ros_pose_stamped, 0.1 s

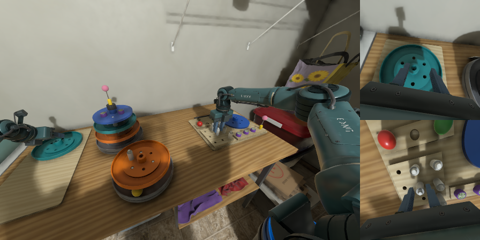R 535 -429 58, 0 1 -100, 0 -100 -1, 30. L 758 372 79, 70 -10 -71, -14 -99 0, 52. Base. Camera 112 -33 462, 78 -31 -54, -37 -93 0
right_pose: {position: {x: 0.5346, y: -0.4289, z: 0.0583}, orientation: {x: -1.000, y: 0.001, z: -0.002, w: 0.003}}
right_gripper: {position: 0.0305}
left_pose: {position: {x: 0.7577, y: 0.3719, z: 0.0791}, orientation: {x: 0.922, y: -0.067, z: 0.381, w: 0.027}}
left_gripper: {position: 0.0521}
base: {forward: 0.0000, left: 0.0000, turn_left: 0.000}

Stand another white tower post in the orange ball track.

right_pose: {position: {x: 0.5345, y: -0.4288, z: 0.0585}, orientation: {x: -1.000, y: 0.001, z: -0.002, w: 0.003}}
right_gripper: {position: 0.0137}
